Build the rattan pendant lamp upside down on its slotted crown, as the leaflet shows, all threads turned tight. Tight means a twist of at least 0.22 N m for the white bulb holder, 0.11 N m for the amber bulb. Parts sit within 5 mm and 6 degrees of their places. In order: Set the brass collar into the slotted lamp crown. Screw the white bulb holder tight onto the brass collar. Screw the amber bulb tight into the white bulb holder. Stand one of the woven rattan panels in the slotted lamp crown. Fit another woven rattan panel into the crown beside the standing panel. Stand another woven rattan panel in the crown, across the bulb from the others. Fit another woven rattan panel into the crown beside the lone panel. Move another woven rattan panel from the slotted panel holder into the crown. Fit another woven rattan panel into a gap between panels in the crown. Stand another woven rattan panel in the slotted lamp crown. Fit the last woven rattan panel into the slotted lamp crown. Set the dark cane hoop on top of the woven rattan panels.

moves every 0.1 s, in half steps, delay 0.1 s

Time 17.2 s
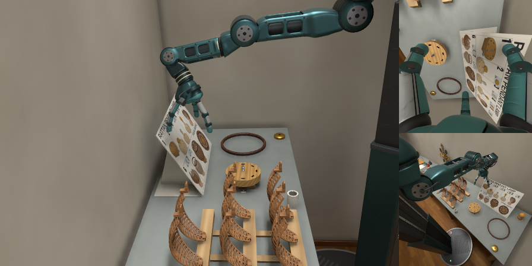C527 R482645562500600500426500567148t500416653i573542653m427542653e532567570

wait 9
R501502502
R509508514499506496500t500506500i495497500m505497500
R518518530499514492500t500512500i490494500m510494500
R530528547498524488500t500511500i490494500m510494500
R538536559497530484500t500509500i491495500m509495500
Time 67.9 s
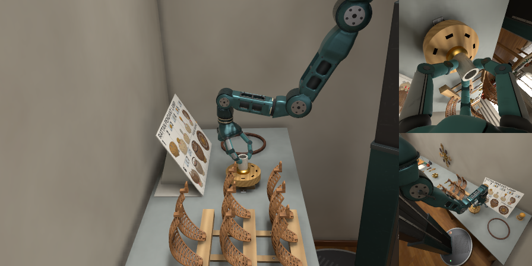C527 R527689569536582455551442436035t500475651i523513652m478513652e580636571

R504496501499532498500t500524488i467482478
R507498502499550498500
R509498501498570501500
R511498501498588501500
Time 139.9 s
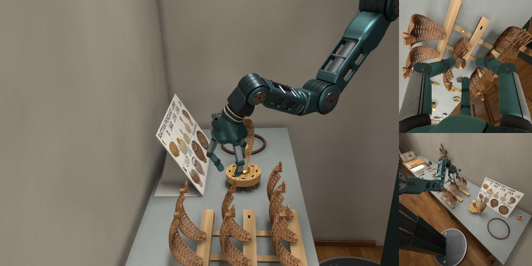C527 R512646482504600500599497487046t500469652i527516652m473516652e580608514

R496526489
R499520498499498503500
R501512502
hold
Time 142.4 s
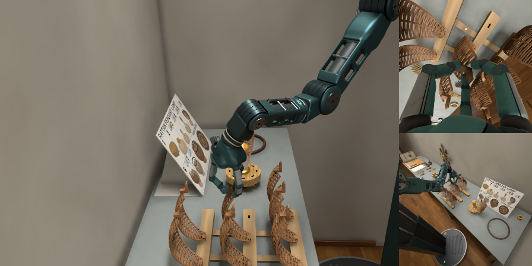C527 R511662481504600500599496489023t500480653i517510652m483510653e581609515

Rt500499500i496498500m505497500
Ri496497500m505497500
Ri495497500m501499500
Rt500509496i491495495m510494494
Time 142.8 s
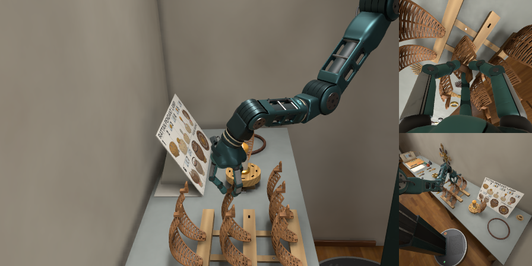C527 R511661481504600500599496489019t500479653i514508653m486508654e581609515

Rt500517492i482489488m520489487
Rt500523488i475485481m527484480
Rt500521489m526485481
hold
Rm525485482
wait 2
R500482500
R500464500
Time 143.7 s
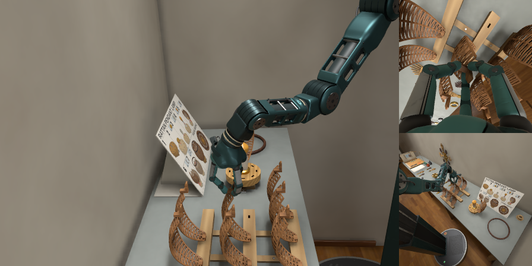C527 R511661481504600500599496489015t500482652i512507652m488507652e581609515

R500448500
R501444502
R499442517500504500500
R496446541500508500500
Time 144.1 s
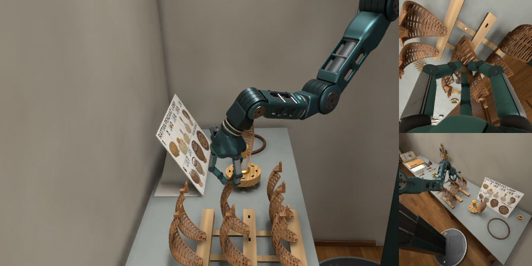C527 R511652481504600500599496489015t500482652i512507652m488507652e580608514

R493454576500514500500
R491464604499520498500
R489474623499524498500
R489484630502526499500
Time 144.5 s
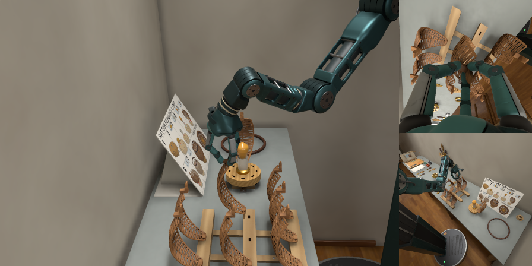C527 R509641498504600499597496477015t500482652i512507652m488507652e578610523

R492492633502528499500
R491494631502528499500
R491496631502526499500
R491498631502526499500
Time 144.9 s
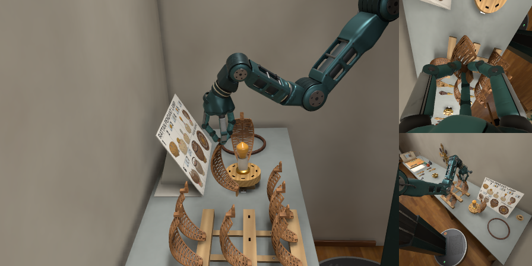C527 R506640526504600499591496458015t500482652i512507652m488507652e576613536

R494500632500526500500
R494500632501526502500
R494502632503526501500
R496502632502524499500
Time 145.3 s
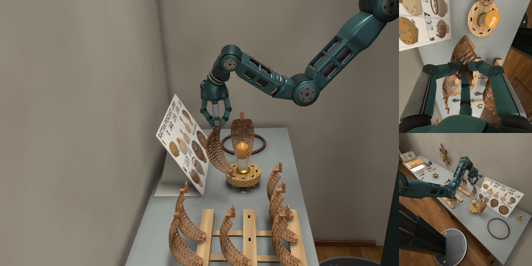C527 R504640554503600498581496442015t500482652i512507652m488507652e575613549

R499504628502524499500
R502506625500524500500
R506508611501520502500
R510508591503518501500
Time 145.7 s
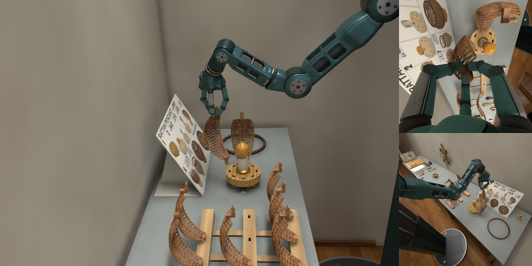C527 R504641578503600498571496429015t500482652i512507652m488507652e573611558

R518512562502514499500
R523516533502510499500
R525518500
R526518477500502500500
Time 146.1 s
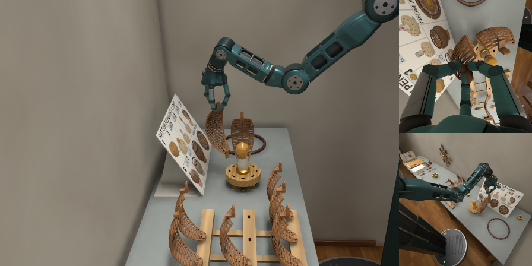C527 R507643593503600498563496422015t500482652i512507652m488507652e575611564

R524518469
R521516474
R512508486
hold
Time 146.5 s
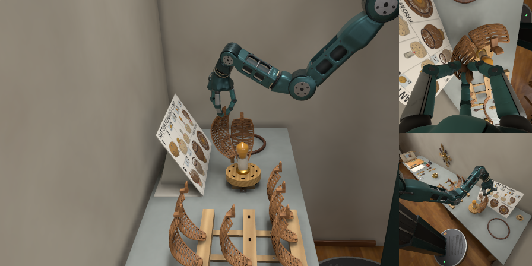C527 R512647588503600498562497422015t500482652i512507652m488507652e580616562

hold
hold
R499506498
R501510496
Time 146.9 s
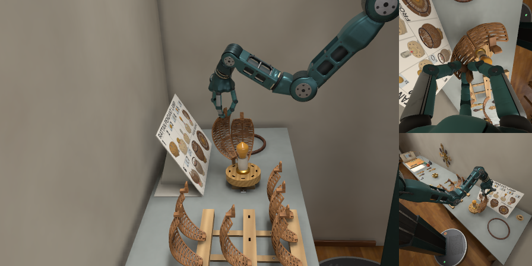C527 R513647587503600498562496422015t500482652i512507652m488507652e581616561

R501510496
hold
R500504500
hold
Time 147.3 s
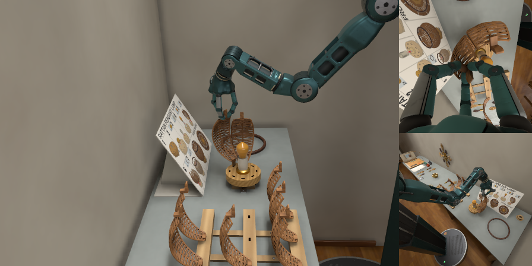C527 R513649587503600498562496422015t500482652i512507652m488507652e581617561

R500502500
hold
R500502500
hold
R500504500
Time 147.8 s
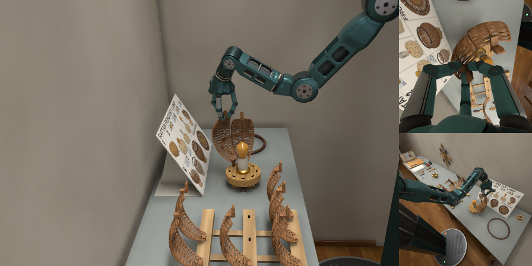C527 R512650587503600498562496422015t500482652i512507652m488507652e581617561

R500506500
hold
hold
hold
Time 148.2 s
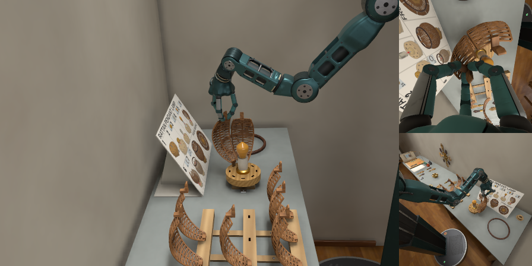C527 R512651587503600498562496422015t500482652i512507652m488507652e581617561

R501510502
R501520502
R502522499
R500518500
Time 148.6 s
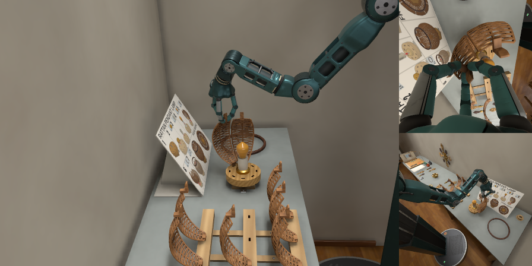C527 R513653587503600498562496422015t500482652i512507652m488507652e582618561

R500510500
hold
hold
hold
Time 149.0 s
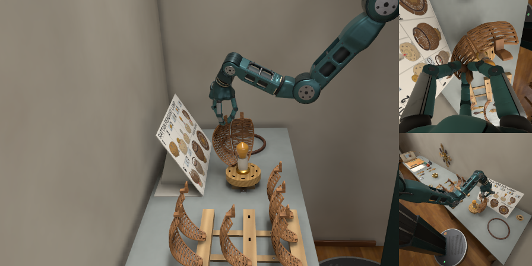C527 R513655587503600498562496422018t500480652i514508652m486508653e583618560

Rt500515493i481489488m519488488
Rt500505498i493496497m507496497
Rt500499500i501500500m499500500
Rt500499500
Rt500499500i501501500m499501500
Rt500498500i502501500m498501500
Rt500494500i506504500m494504500
Rt500490500i511506500m489506500
Rt500493500i509505500
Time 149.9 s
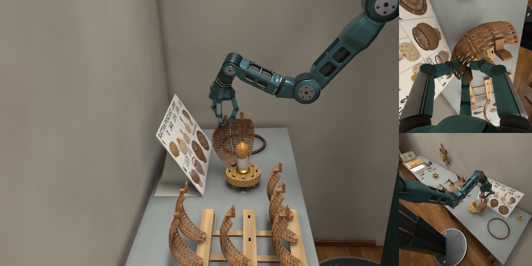C527 R513655587503600498562496422026t500476652i517510652m483510652e583618560

Rt500498500i505503500m495503500
Rt500502500
hold
R500496500t500497500i503502500m497502500
R500482500
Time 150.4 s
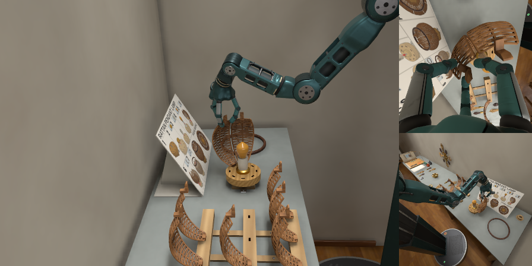C527 R513655587503600498562496422039t500472652i524514652m476514652e583618560

R500466500
R498454501
R500448500
R502452493500496500500
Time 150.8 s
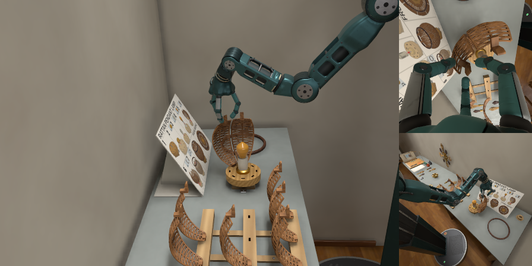C527 R513648587503600498562496422046t500469652i527515652m473516652e580616561

R503458482501492502500
R508470458501480502500
R513484435501468502500
R519506414500458500500
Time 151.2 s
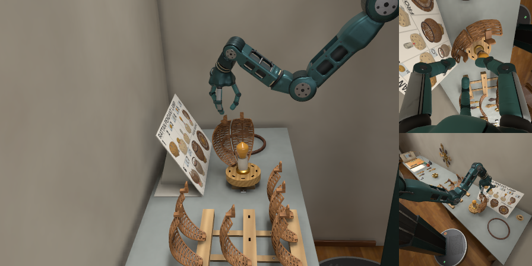C527 R513640583502600498568498427046t500469652i527515652m473516652e580616560

R524522404499454498500
R524530410499456498500
R521528426499462498500
R515522447497472499500
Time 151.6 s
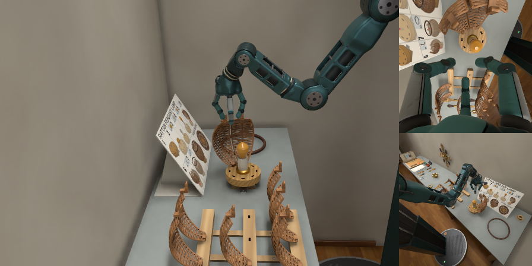C527 R518643564502600499587498451046t500469652i527515652m473516652e587622552

R510516465497482499500
R505508484
R503502495
hold
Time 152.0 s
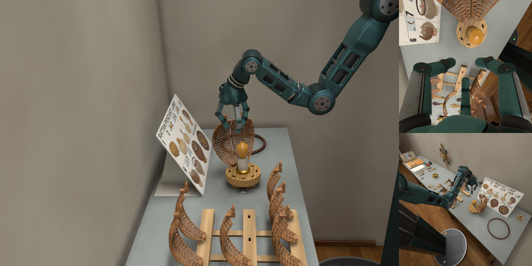C527 R521647556503600499594497465046t500469652i527515652m473516652e591624549

hold
B499500500
B491500500
B477500500
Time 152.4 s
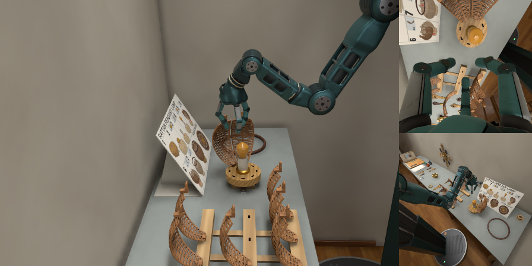C527 R521647555504600499593496465046t500469652i527515652m473516652e592624549

B461500500
B450500500
B445500500
B447500499
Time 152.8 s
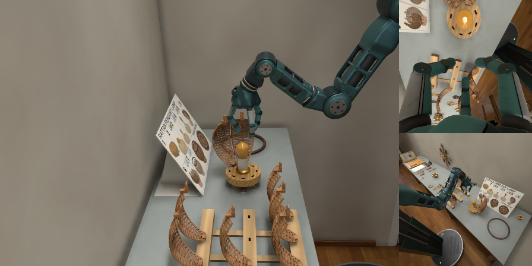C527 R536647542503600499593496465046t500469652i527515652m473516652e606624536

B454500499
B467500500
B483500500
hold
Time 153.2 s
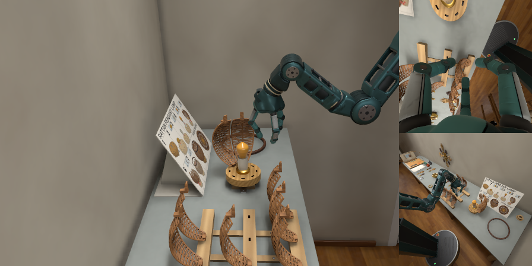C527 R548646532503600499593497464046t500469652i527515652m473516652e616624527

hold
hold
hold
hold
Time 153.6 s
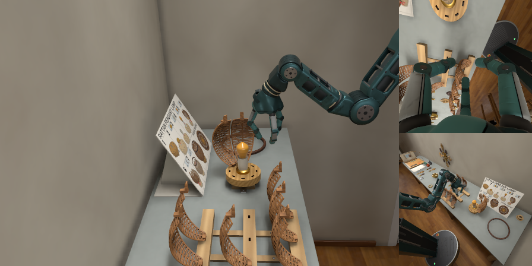C527 R546647533504600499593496464046t500469652i527515652m473516652e617624526

hold
hold
hold
R500500485500496500500
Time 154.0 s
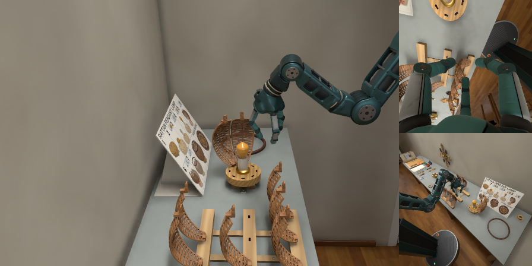C527 R547647532503600499593497464046t500469652i527515652m473516652e617624526

R501496462500490500500
R503494436500484500500
R504492419500480500500
R503496411500478500500
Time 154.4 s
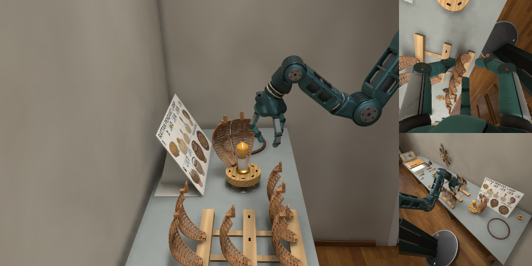C527 R547646523503600499596497473046t500469652i527515652m473516652e617624523

R502500413498476501500
R501510430498480501500
R502516453500488500500
R503522476500494500500
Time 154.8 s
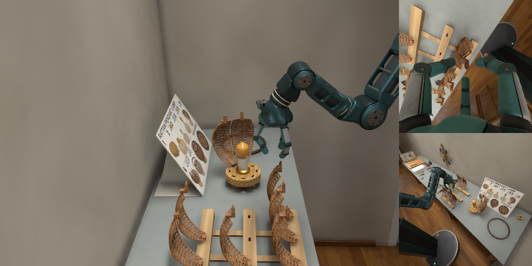C527 R548647505503600500599497488046t500469652i527515652m473516652e618624516

R502524493
R502518499
hold
hold
